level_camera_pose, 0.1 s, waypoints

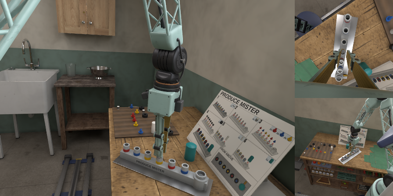R 76 417 623, 0 100 0, 45 0 89, 23. Base. Camera 1374, 2 33 94, 100 -6 0
R519604406500600500545500589023 B500500500

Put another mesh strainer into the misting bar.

R520600424500600500552500585030
